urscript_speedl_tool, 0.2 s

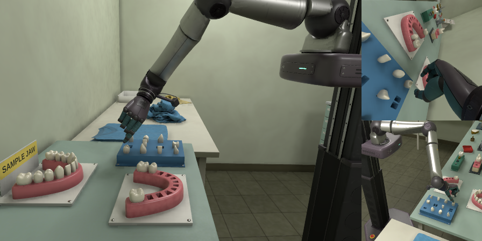R -165 261 789, -49 87 -4, 7 0 -100, 25, tips 14 19 124, 15 74 125, 6 43 74, -10 40 66, -22 39 60. Base. Camera 352, 1 24 97, 100 -4 0

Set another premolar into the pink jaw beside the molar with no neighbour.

speedl(in_tool([0.046, -0.006, 0.082, 0.01, 0.00, 0.02]), a=5)
rq_move(190)
set_thumb([0.000, 0.000, 0.000])
set_index([0.000, 0.000, 0.000])
set_middle([0.000, 0.000, 0.000])
set_ring([0.000, 0.000, 0.000])
set_little([0.000, 0.000, 0.000])
set_base([0.000, 0.000, 0.00])
